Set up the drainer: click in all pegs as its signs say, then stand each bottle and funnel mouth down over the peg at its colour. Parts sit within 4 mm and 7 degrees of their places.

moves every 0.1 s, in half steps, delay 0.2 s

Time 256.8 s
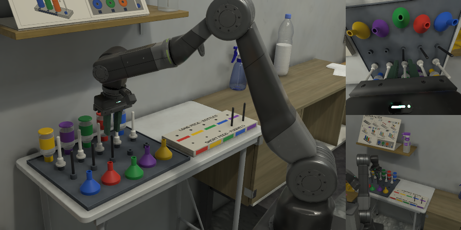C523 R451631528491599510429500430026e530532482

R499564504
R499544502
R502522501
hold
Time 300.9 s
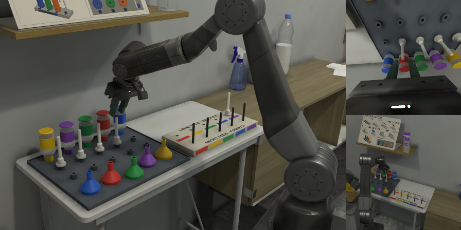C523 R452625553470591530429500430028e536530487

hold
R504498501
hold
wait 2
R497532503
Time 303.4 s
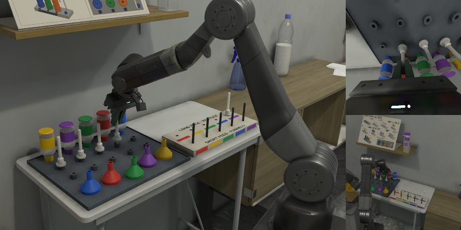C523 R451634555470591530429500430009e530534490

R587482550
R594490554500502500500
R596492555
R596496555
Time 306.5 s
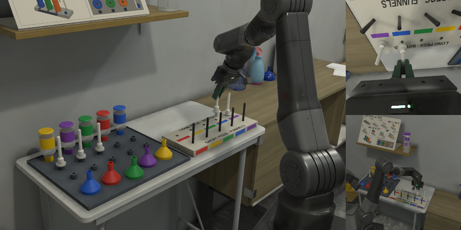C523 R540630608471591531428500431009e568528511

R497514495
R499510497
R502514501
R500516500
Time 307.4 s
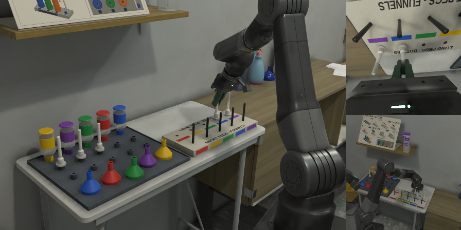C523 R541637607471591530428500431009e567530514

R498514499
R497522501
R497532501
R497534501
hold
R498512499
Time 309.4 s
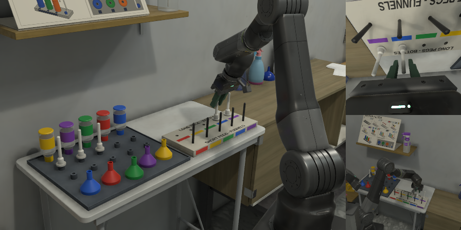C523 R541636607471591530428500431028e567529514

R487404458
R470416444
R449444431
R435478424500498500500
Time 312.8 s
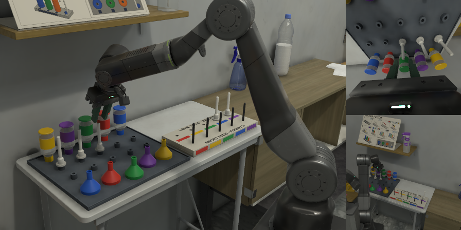C523 R439625540470591530429500430028e530533482

R491564510
R490568511
R494546506
R499524502
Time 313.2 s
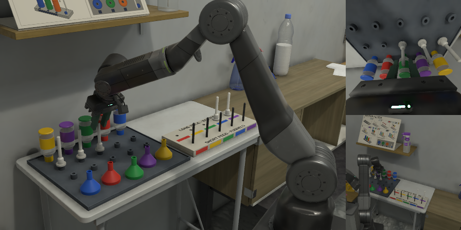C523 R438634542470591530429500430028e526535484

hold
hold
R500498500500500500472
R500498500
hold
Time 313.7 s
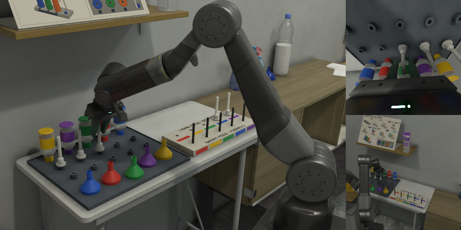C523 R437639542470591530429500430028e523538485

R503498499
hold
hold
hold
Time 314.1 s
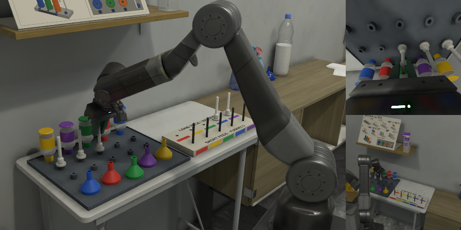C523 R437639542470591530429500430009e523538485

hold
R502482501
R506466502
R523458512
R544462525
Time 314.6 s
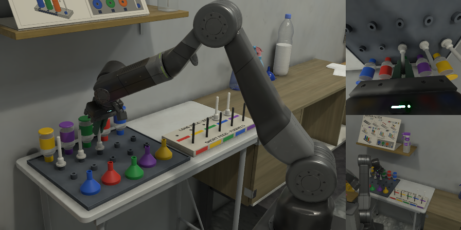C523 R437636543470591530429500430009e523537485

R569470540
R587480550
R596488555500502500500
R596494555
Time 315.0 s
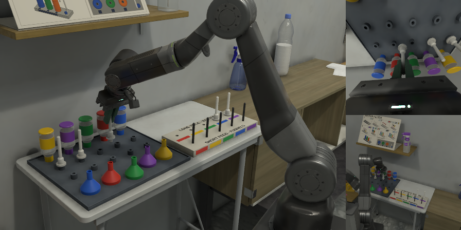C523 R448629549470591530429500430009e531533485

R596496555
R596496555
R596496555
R594496554
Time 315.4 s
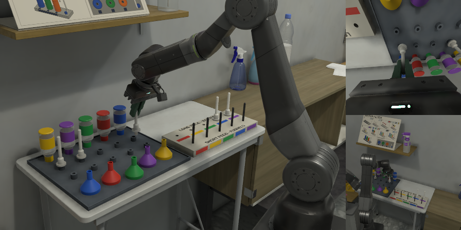C523 R468628561470591530428500430009e542528489

R594496554
R596496555501502498500
R596494555
R594494554
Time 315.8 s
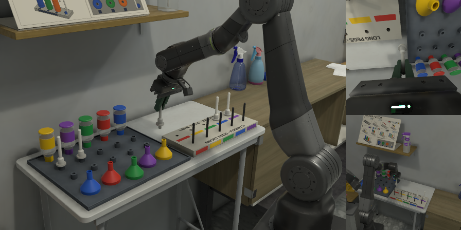C523 R489628573470591530428500430009e551525492

R594496554
R594496554
R592498552
R589502550
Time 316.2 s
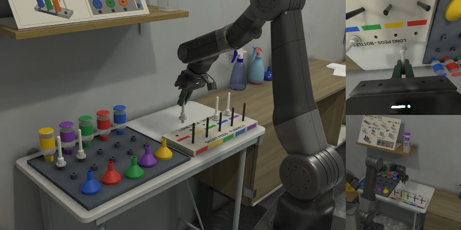C523 R509627585471591530428500431009e559524496

R569510540
R546514526
R523510512
hold
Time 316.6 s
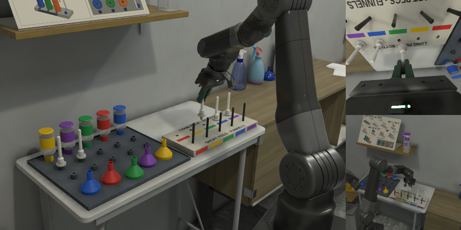C523 R526629594471591530428500431009e564525501

hold
hold
hold
hold
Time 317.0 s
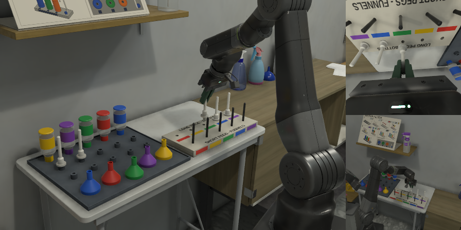C523 R528630596471591530428500431009e565525503

R499498496
R497498495
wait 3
R503514499
R503530499
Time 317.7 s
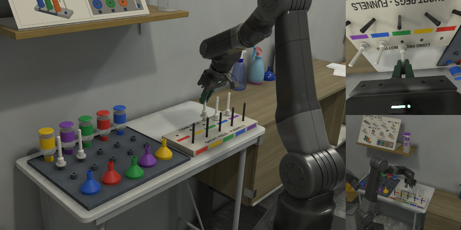C523 R527630595471591530428500431009e565525502

R499528496
R498516493
R501510496
R502512501
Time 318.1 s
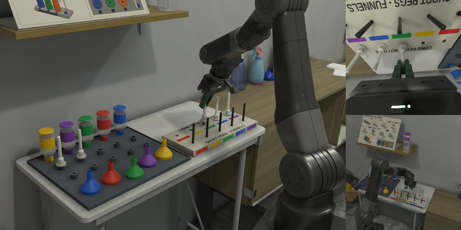C523 R527635595471591530428500431009e564526505

R502516501
R500518500
R498514499
hold
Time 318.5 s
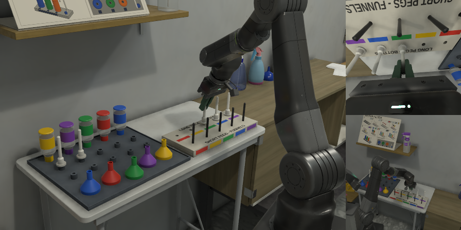C523 R527637595471591530428500431009e563527506

hold
R497522501
R497532501
R497534501
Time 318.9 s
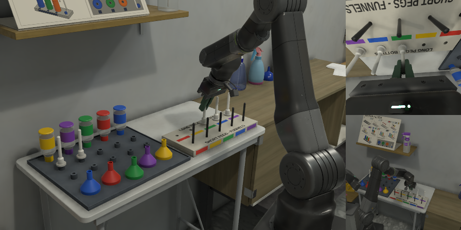C523 R527637595471591531428500431009e563527506

R497528501
R500510500
R501498498
R501494498
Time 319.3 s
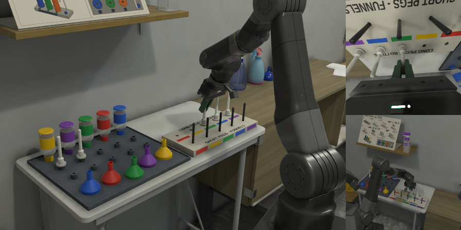C523 R527638595471591531428500431009e562527507

hold
hold
R501494498500500500519
hold
hold
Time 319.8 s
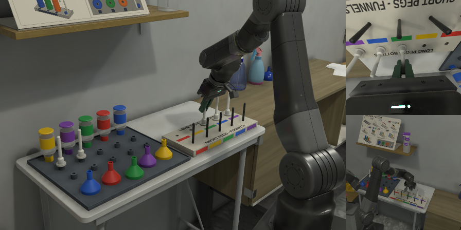C523 R527638595471591530428500431009e563527506

hold
hold
hold
R501480496
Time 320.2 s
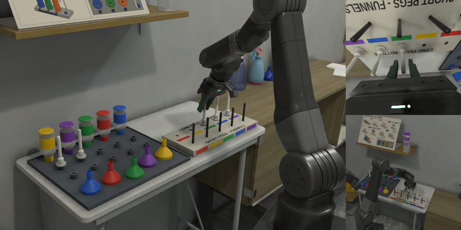C523 R527638595471591530428500431028e563527506

R499446496
R494414494
R487398489
R477394482
R463400473
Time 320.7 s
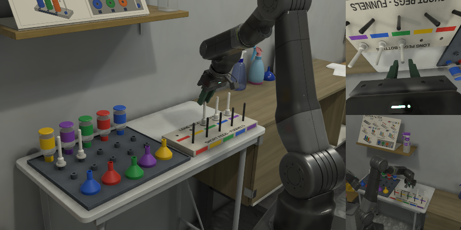C523 R527627595471591530428500431028e565524501

R444422460
R425450448
R413480440
R409504436
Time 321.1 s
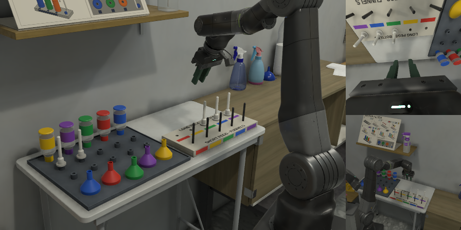C523 R519607589471591530428500431028e567521491

R409518436
R409522436
R409520436499498502500
R409520436
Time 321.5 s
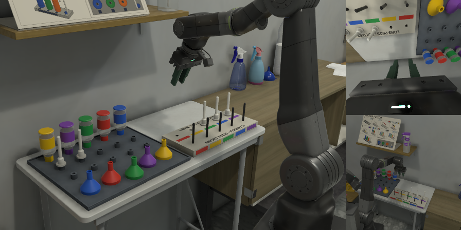C523 R499606576471591531428500431028e563520486

R409520436
R409520436
R409518438
R409520438
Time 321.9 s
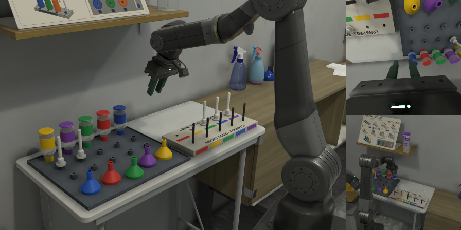C523 R479611563471591530428500430028e556522484

R411520437
R411520437
R411518437
R411520437
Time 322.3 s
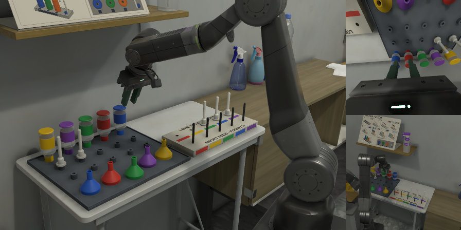C523 R459616550471591530428500430028e545525482

R411520439500498500500
R413522440
R425522448
R445522461
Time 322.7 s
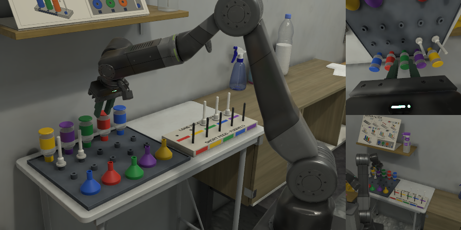C523 R440620536471591530428500430028e532531480

R468514477
R489504490
R501500498
hold
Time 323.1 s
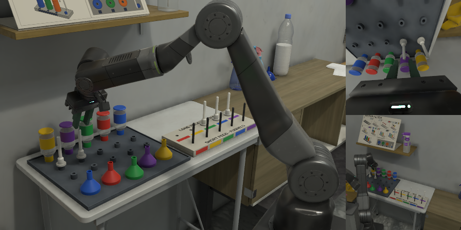C523 R427625528471591530429501430028e522536477

hold
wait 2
R505498504
hold
hold
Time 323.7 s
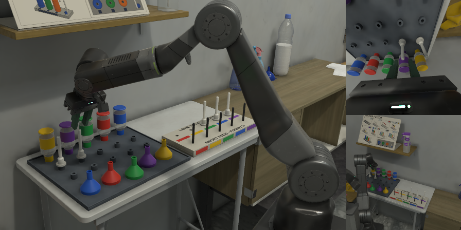C523 R426625527471591530429500430028e522536477

hold
R495532503
R489564507
R489568509
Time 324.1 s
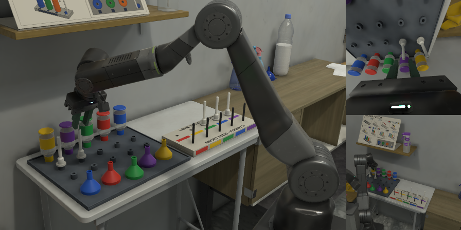C523 R427625528470591530429500430028e522536477

R496546507
R501522504
hold
R502498501
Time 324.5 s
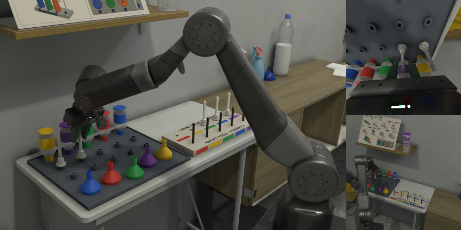C523 R424638529471591530429500430028e516541479

R503498499499500502472
hold
R502498501500500500500
hold
hold
